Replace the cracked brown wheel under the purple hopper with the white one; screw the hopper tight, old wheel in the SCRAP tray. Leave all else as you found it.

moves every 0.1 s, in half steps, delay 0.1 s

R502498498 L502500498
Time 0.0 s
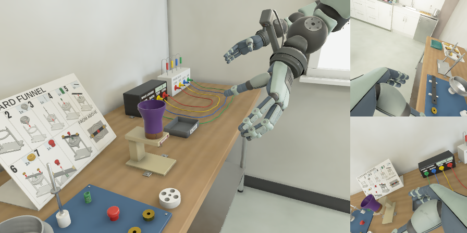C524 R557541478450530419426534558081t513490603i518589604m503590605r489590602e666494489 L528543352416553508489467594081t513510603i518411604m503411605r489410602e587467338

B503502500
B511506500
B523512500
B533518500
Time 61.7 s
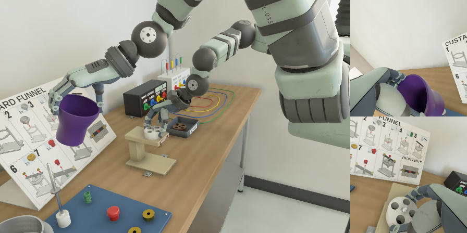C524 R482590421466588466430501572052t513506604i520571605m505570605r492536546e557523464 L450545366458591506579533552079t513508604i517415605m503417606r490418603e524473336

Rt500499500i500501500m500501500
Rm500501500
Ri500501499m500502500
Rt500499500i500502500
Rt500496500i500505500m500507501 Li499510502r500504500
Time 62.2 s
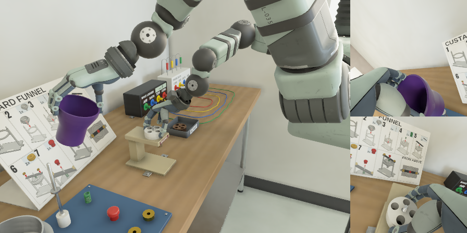C524 R482590421466588467430500572055t513504604i520573605m505571604r492536546e557523464 L450545366458591506579533552079t512508604i518416605m503417606r490418603e524473336

Rt500492500i500508500m500512501r500499504
Ri500507500m499515501
Rm499514500r500499504
Rt500499500m499510500r500499504
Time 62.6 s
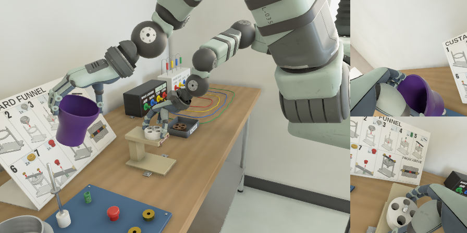C524 R482590421466588467430500572073t513497604i520581605m506583605r492535550e557523464 L450545366458591506579533552079t512508604i518416605m503417606r490418602e524473336

Rr500499504
Rm498503500r500499504
Rm498501500 Lt501477503r501505501
Rm498500500
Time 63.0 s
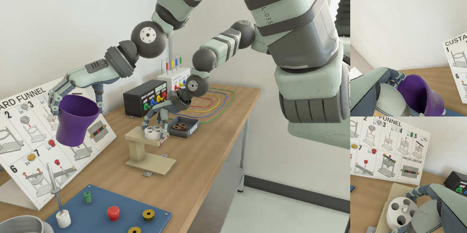C524 R482590421466588467430500572075t513496604i520582605m506587605r492534555e557523464 L450545366458591506579533552079t512508604i518416605m503417606r490418602e524473336

Rm498498501
Rm498497501
R504498502m498496501
R506490504m498496501
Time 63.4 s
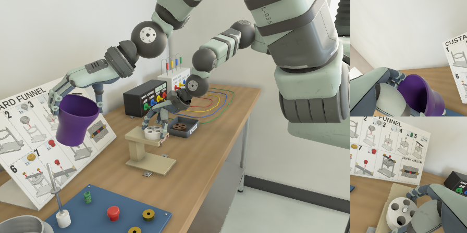C524 R482590421466588467430500572075t513497604i520582605m505586605r492534555e557523464 L450545366458591506579533552079t513508604i518416605m503417606r490418603e524473336

R510474507m498496501
R515454511m500497500
R519436513
R519424515m501500499
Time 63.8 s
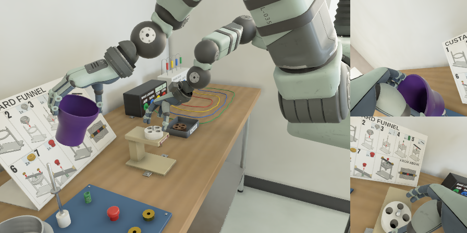C524 R484581423466588466430501572072t513497604i520582605m504581606r492534555e559517467 L449545366458591506579533552079t513508604i518416605m503417606r490418603e525473336

R519414517 L506498506500500498500
R521408519500502500500e531436508 L511502517500500496500
R526414530500504500500e541428508 L520506535500500494500
R535428546500508498500e549432515 L533508556499500488500t499478503i498511502r500504500
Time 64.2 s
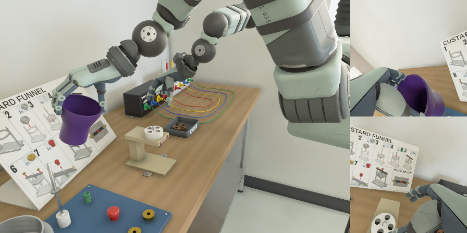C524 R488562428466588467431501573073t513497604i520582605m505582605r492534555e567503469 L452546370461592506580530552079t513508604i518416605m503417606r490418603e524472340

R542446566500514498500e553440521 L543510574497500484500
R549464583500518500500e558454531 L547514587497500480500
R554478589502520500500e560462532 L550518593497500478500
R554486591502522500500e558476534 L552518593497500480500
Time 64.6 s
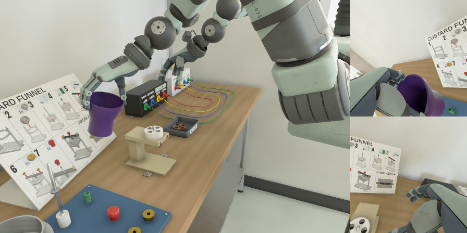C524 R498554445462588472441501581073t513497604i520582605m505582605r492534555e580492476 L462550388475597504584520551079t513508604i517416605m503417606r490418603e525472356

R552492591500522500500 L552516591497500480500
R552498591500520500500e557492541 L550518589497502480500t498478503r501505501
R554500593500520502500e560488534 L547520587497502480500
R554500591500522502500e560498534 L543520580497500484500
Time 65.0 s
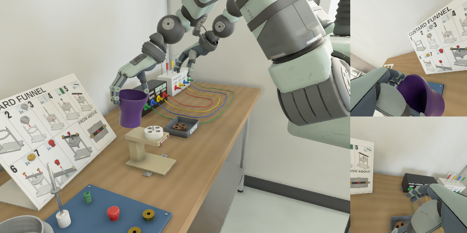C524 R507553464458588478454501589073t513497604i520582605m505582605r492534555e590490483 L472554406488599502586509550079t512508604i517416605m503417606r490418603e526473368

R554500593500522502500e558512538 L538520568499500486500
R556498595500522502500e561518540 L534522558499500488500
R554498589500520502500e558516534 L525518543500500492500r501504500
R551500587500520502500e557506521 L518512527
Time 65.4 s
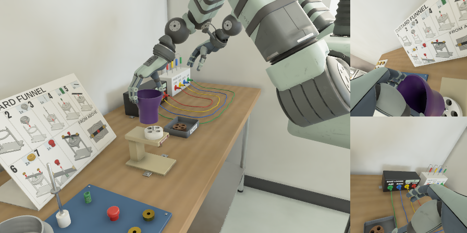C524 R519553485454587485469500595073t513497604i520582605m505582605r492534555e604491491 L480560421499600500586501550079t512508604i517416605m503417606r490418603e528478382

R543500574500518502500e549506515 L511506513500500498500
R533498556500514502500
R522500537500510500500
R511498515500504500500
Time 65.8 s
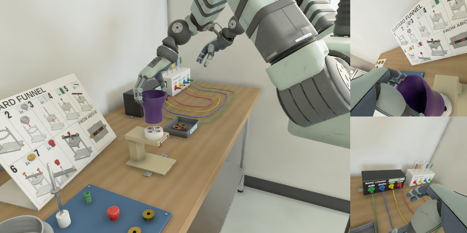C524 R528553502451586490481500598073t513497604i520582605m505582605r492534555e616493496 L482561424500600499586500551079t512508604i517416605m503417606r490418603e529480386

R502498502
hold
L502498498
hold
hold
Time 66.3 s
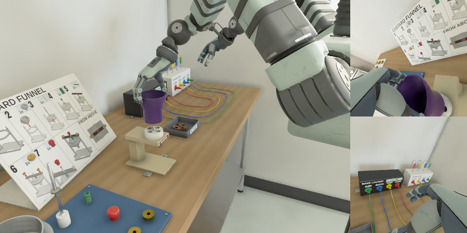C524 R528553503451586490481500598073t513497604i520582605m505582605r492534555e617494496 L482561424500600500586500551079t512508604i517416605m503417606r490418603e529480386

hold
L500500496
R500498494 L498500494
hold
R500498494 L500498494
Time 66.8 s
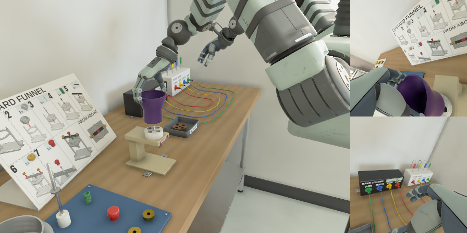C524 R528553502451586490481500598073t513497604i520582605m505582605r492534555e617493496 L482561424500600500586500551079t512508604i517416605m503417606r490418603e529480386

hold
Li500510502r500505501
hold
L502502498
L500506498
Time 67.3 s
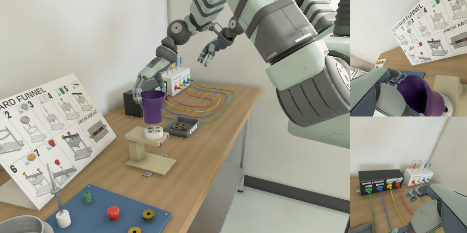C524 R528553502451586490481500598073t513497604i520582605m505582605r492534555e617493496 L482561424500600500586500551079t512508604i518416605m503417606r490418603e529480385

L500512498500500498500
L500516496498500498500
L500518496498500498500
L500518498
